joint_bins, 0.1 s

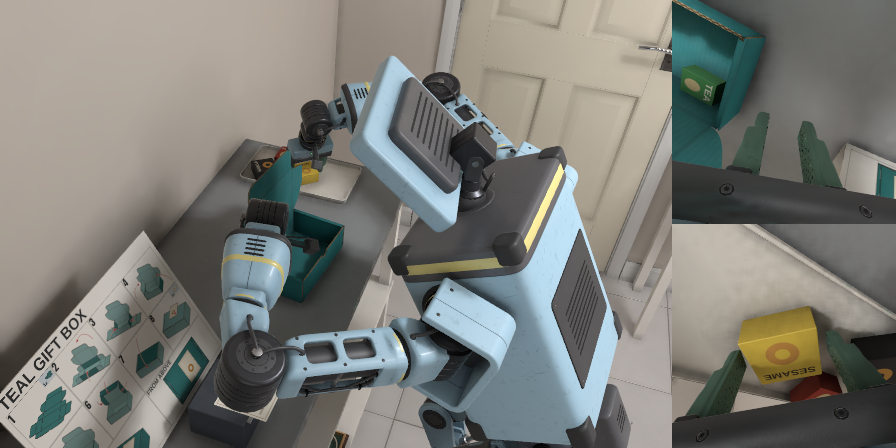R joints 135 40 -112 83 -96 76 -98, 643 -315 889, 24 -20 -95, 62 79 -1, 78. L joints 135 52 -88 120 101 -83 83, 461 181 981, 14 -20 -97, -23 95 -23, 30. Torso joints 351. Base. Camera -81 1048 1975, 32 -70 -63, -89 -45 5

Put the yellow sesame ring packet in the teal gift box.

128 128 128 128 128 128 128 174 128 128 128 128 128 128 128 69 128 128 128 128
